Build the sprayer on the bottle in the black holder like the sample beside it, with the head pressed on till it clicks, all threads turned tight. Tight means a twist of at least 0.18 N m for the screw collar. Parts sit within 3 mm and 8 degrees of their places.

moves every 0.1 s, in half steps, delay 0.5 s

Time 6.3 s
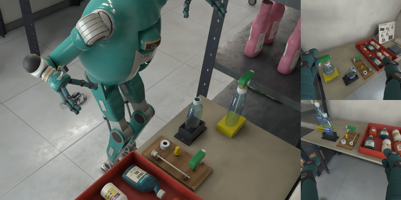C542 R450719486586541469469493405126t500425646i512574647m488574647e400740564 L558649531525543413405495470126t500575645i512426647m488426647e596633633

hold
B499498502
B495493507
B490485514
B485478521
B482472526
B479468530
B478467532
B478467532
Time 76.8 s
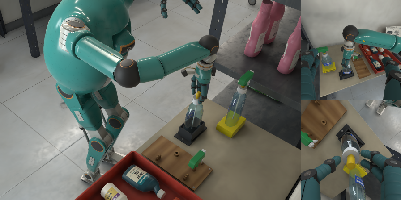C542 R558716494500600499484501599039t500471645i512528647m488528647e491669464 L537649532543543420413495451126t500575645i512426647m488426647e553633640

R490528394517468479500
R490548396513470476500
R490562398509470472500
R489576406503472470500
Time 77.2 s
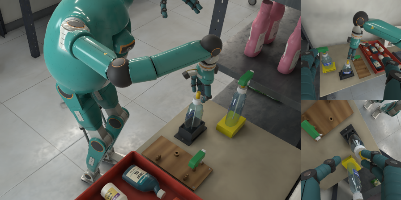C542 R557706482502599514466488593040t500471645i512528647m488528647e485666459 L537649532543543420413495451126t500575645i512426647m488426647e553633640

R491590420499474468500
R494594440497480472500
R495592460495486480500
R497572480496492488500
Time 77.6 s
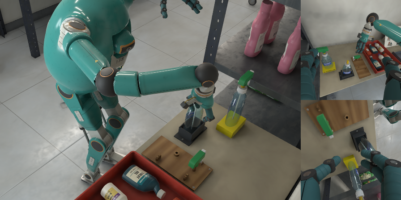C542 R555710463509596527445482582040t500471645i512528647m488528647e476672453 L537649532543543420413495451126t500575645i512426647m488426647e553633640

R500548492
R502524498
hold
hold
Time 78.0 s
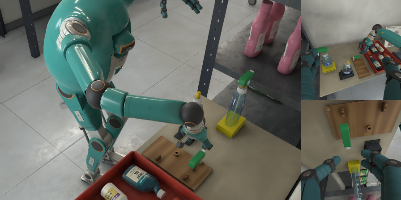C542 R553730443525591534426495567041t500470645i512528647m488528647e469682449 L537649532543543420413495451126t500575645i512426647m488426647e553633640

hold
R500508502
R502516504
R506530508
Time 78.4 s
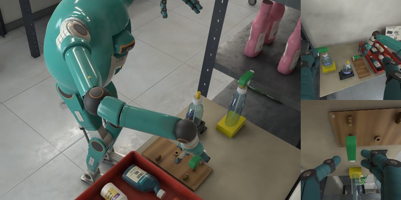C542 R553741440528590533423500564041t500470645i512528647m488528647e467688449 L537649532543543420413495451126t500575645i512426647m488426647e553633640

R508538510500500502500
R508538510
R508532508
R506522508
R502512506
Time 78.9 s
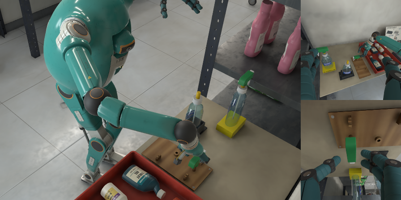C542 R553743440528590533424500564041t500470645i512528647m488528647e467689449 L537649532543543420413495451126t500575645i512426647m488426647e553633640

R500504502
hold
hold
hold
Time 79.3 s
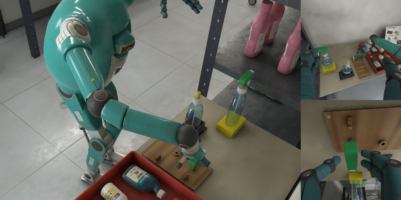C542 R555751442527590533424500564041t500470645i512528647m488528647e470692451 L537649532543543420413495451126t500575645i512426647m488426647e553633640

Rt500504500i500495500m500495500
hold
Rt500504500i500495500m500495500
Rt500504500i500495500m500495500
Rt500504500i500495500m500495500
Rt500504500i500495500m500495500
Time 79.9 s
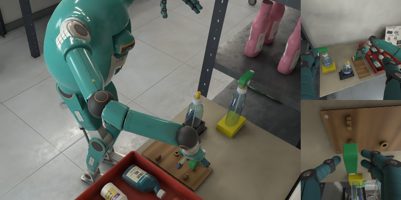C542 R555752443527590533424500564041t500470645i512528647m488528647e470693451 L537649532543543420413495451126t500575645i512426647m488426647e553633640

Rt500504500i500495500m500495500
Rt500504500i500495500m500495500
Rt500499500i500499500m500499500
Rt500509497i500492497m500492497
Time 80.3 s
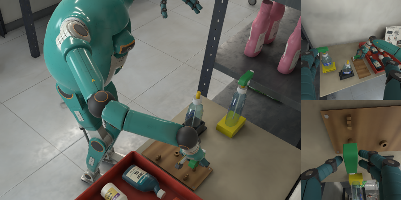C542 R555752443527590533424500564031t500475645i512523647m488523647e470693451 L537649532543543420413495451126t500575645i512426647m488426647e553633640

Rt500519492i500485494m500485494
Rt500526488i500480491m500480491
R502494498
R502480500i500479492m500479492
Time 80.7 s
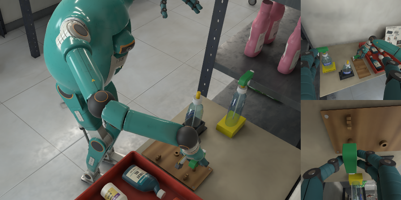C542 R555752443527590533424500564023t500479645i512518647m488518647e470693451 L537649532543543420413495451126t500575645i512426647m488426647e553633640

R502456502
R502428506
R505404516
R507384528500502500500
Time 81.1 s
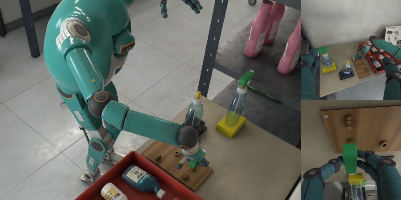C542 R555752443527590533423500564019t500481644i512517646m488517646e470693451 L537649532543543420413495451126t500575645i512426647m488426647e553633640

R512378544500506500500
R514382556500508500500
R515394570502510500500
R515408580502510500500
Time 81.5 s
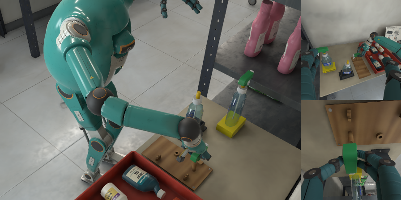C542 R556743444528590533424500565019t500481644i512517647m488517647e469689450 L537649532543543420413495451126t500575645i512426647m488426647e553633640

R511424588502510500500
R507442594502510502500
R502460598502510502500
R494478598502508500500
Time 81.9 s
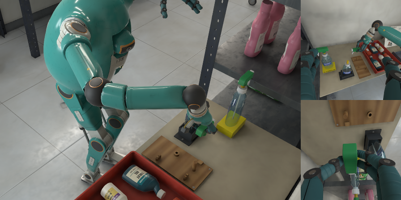C542 R558715454530590531427501568019t500481644i512517647m488517647e469678449 L537649532543543420413495451126t500575645i512426647m488426647e553633640

R489494588502508500500
R487504573502506500500
R486508553500504500500
R489508532500504500500
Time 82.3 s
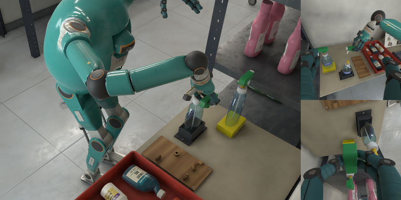C542 R561700473532590529433500574019t500481644i512517647m488517647e471671450 L537649532543543420413495451126t500575645i512426647m488426647e553633640

R493506518
R498504508502500500500
hold
hold
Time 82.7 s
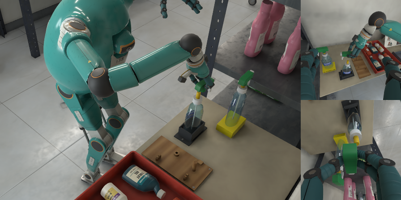C542 R558699491534590527437500578019t500481644i512517647m488517647e472669451 L537649532543543420413495451126t500575645i512426647m488426647e553633640

hold
R500504498
R500508498502500502500
R500514496502498502500
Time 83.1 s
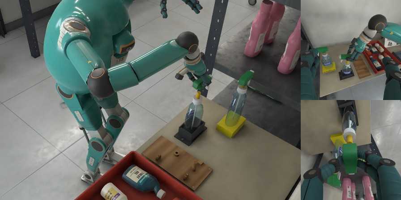C542 R557700494534590527438500579019t500481644i512517647m488517647e471670451 L537649532543543420413495451126t500575645i512426647m488426647e553633640

R500518498
R500516498
R500510500
hold
R500502500
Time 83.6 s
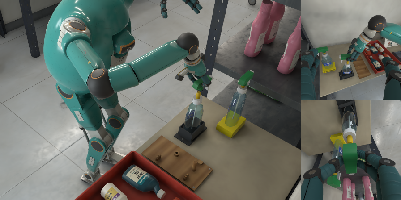C542 R557701494534590528438499579019t500481644i512517647m488517647e471670451 L537649532543543420413495451126t500575645i512426647m488426647e553633640

hold
hold
hold
R500502500
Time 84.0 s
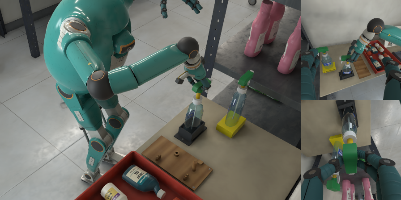C542 R557704494533590529437498578019t500481644i512517647m488517647e471672450 L537649532543543420413495451126t500575645i512426647m488426647e553633640

R502506500502500500500
R502510500
R500510500
R498510500
R500512500
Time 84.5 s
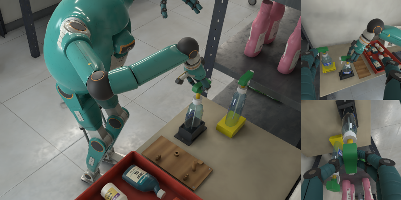C542 R557704494533590528437498578019t500481644i512517647m488517647e471672450 L537649532543543420413495451126t500575645i512426647m488426647e553633640

R500514500
R500516500
R500518500
R502520500
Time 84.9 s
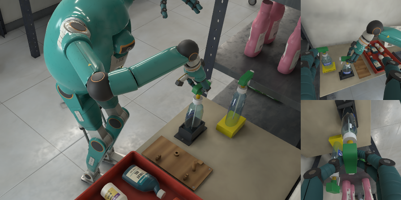C542 R557706494533590529437498578019t500481644i512517647m488517647e471673450 L537649532543543420413495451126t500575645i512426647m488426647e553633640

R500522500
R500526500
R500530500
R502532500
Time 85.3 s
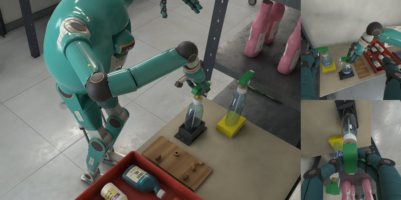C542 R557708494534590529437498578019t500481644i512517647m488517647e470674450 L537649532543543420413495451126t500575645i512426647m488426647e553633640

R502528500
R500532500
R500534500
hold
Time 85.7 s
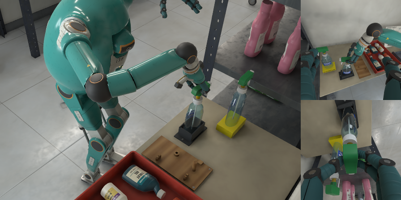C542 R557709494534589529437498578019t500481644i512517647m488517647e470674450 L537649532543543420413495451126t500575645i512426647m488426647e553633640

hold
R502522500t500512496i500489497m500489497
R502512500t500500501i500499500m500499500
R502506500t500499500i500501500m500501500
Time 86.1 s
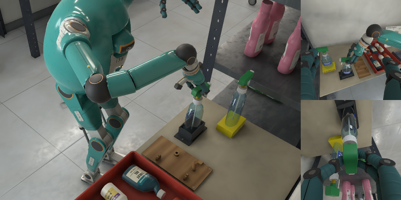C542 R557710494535589530437499578018t500482644i512517646m488517647e470675450 L536649532543543420413495451126t500575645i512426647m488426647e553633640

R500502500t500498500i500502500m500503500
R498494498t500497500i500503500m500503500
R494484494t500492500i500510500m500510500
R486472489t500482501i500518500m500517500
R475462481t500481501i500519500m500519500
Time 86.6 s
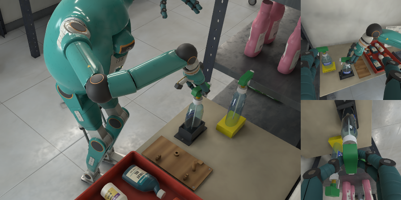C542 R557709494534589530437498578020t500481644i512518647m488518647e470675450 L537649532543543420413495451126t500575645i512426647m488426647e553633640

R465458469t500487501
R459458463t500494500
R453464460
R455470460
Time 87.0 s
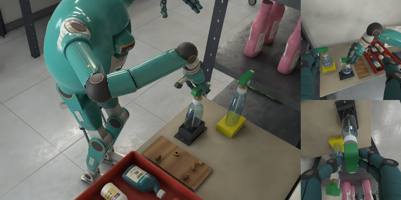C542 R556707493533590529437498578033t500474645i512524647m488524647e470674450 L537649532543543420413496451126t500575645i512426647m488426647e553633640

R463482469
R475490479
R490496490
hold
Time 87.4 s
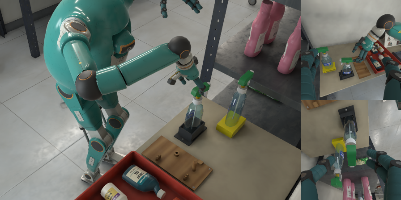C542 R548698486533590529437498578065t500459646i512540647m488540647e463670447 L537649532543543420413495451126t500575645i512426647m488426647e553633640

hold
hold
hold
hold
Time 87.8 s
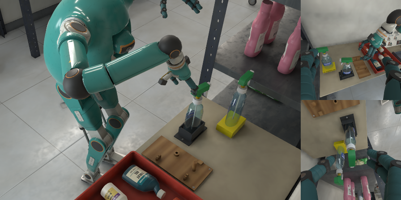C542 R542695481533590529437498578066t500458645i512541647m488541647e454667445 L537649532543543420413495451126t500575645i512426647m488426647e553633640

hold
hold
hold
hold
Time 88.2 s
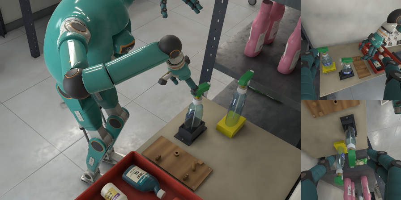C542 R541694480533590529437498578066t500458645i512541647m488541647e454667445 L537649532543543420413495451126t500575645i512426647m488426647e553633640

hold
hold
hold
hold
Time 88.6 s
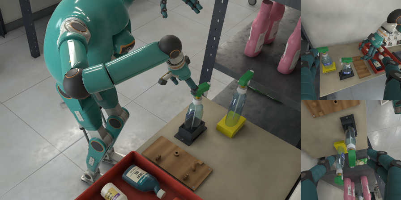C542 R541694480533590529437498578066t500458645i512541647m488541647e454667445 L537649532543543420413495451126t500575645i512426647m488426647e553633640

done
